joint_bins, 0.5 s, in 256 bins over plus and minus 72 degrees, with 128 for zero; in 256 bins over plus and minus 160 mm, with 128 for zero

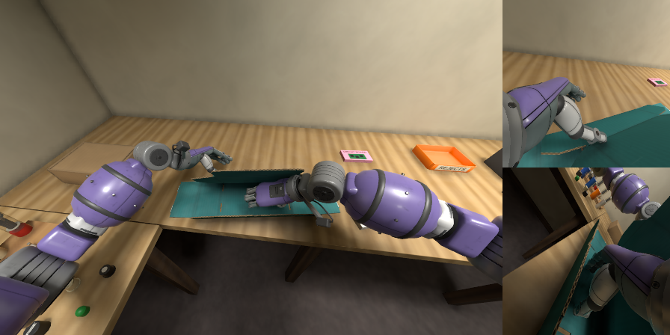R joints 72 48 -69 117 62 -47 -36, 445 -46 17, 38 5 -92, -3 100 4, 76, tips 12 0 124, 20 91 125, 4 92 125, -12 93 121. L joints 56 37 -31 97 65 -57 40, 549 86 61, -12 -69 -71, -99 8 9, 89, tips 27 -2 124, 21 -106 124, 4 -106 126, -12 -107 121. Torso joints 440. Base. Head 0 46. Camera 162 0 475, 69 0 -72, 0 -100 0

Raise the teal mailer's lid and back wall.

128 128 128 128 128 128 128 193 128 128 128 128 128 128 128 128 128 128 128 128 133 123 134 113 139 133 121 255 126 130 127 128 128 128 128 128 128 128 128 128 128 128 128 128 128 128
